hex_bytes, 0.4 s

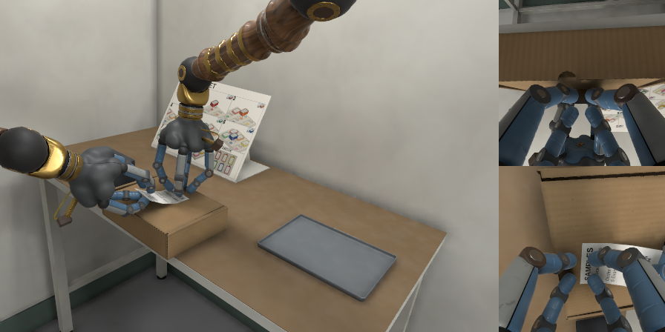R -136 434 873, -9 99 -9, -100 -9 -1, 30, tips 0 -24 178, 26 0 179, 0 26 179, -24 -2 178. L -216 421 798, 58 54 61, -78 59 21, 22, tips 0 21 179, 21 0 179, 0 -21 179, -21 0 179. Base. Camera 1319, 3 38 92, 100 -9 0

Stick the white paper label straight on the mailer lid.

800800800800800800C9C8007E58068008008008008008007FA813810800800800800800800EEE8007C18087CB8008007FE83B7FD83F8007FC800800800
